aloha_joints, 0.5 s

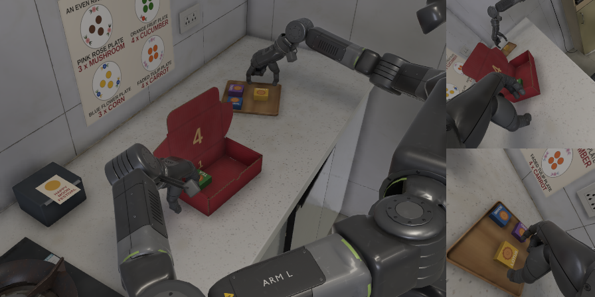R joints 61 46 -38 59 67 -64 -32, 635 -442 64, 8 -15 -99, 89 46 0, 46, tips 15 5 124, 15 88 125, 7 44 75, -10 40 66, -22 39 60. L joints 83 59 -80 100 117 -59 -48, 461 182 121, 2 -14 -99, -17 98 -14, 40, tips 15 -19 124, 24 -74 125, 6 -74 125, -10 -40 66, -21 -39 60. Torso joints 275. Base. Camera 14 676 777, 45 -65 -62, -82 -57 0
[1.447, 1.030, -1.403, 1.745, 2.041, -1.024, -0.843, 0.41, 0.015, -0.019, 0.124, 0.024, -0.074, 0.125, 0.006, -0.074, 0.125, -0.010, -0.040, 0.066, -0.021, -0.039, 0.060, 1.071, 0.811, -0.656, 1.031, 1.170, -1.123, -0.567, 0.48, 0.015, 0.005, 0.124, 0.015, 0.088, 0.125, 0.007, 0.044, 0.075, -0.010, 0.040, 0.066, -0.022, 0.039, 0.060, 0.275, 0.000, 0.000, 0.000]

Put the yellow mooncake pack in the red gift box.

[1.446, 1.030, -1.403, 1.743, 2.042, -1.024, -0.844, 0.42, 0.015, -0.019, 0.124, 0.024, -0.075, 0.125, 0.006, -0.075, 0.125, -0.010, -0.040, 0.066, -0.021, -0.039, 0.060, 1.040, 0.804, -0.656, 1.022, 1.164, -1.086, -0.577, 0.38, 0.015, 0.011, 0.124, 0.015, 0.082, 0.125, 0.007, 0.044, 0.075, -0.010, 0.040, 0.066, -0.021, 0.039, 0.060, 0.275, 0.000, 0.000, 0.000]
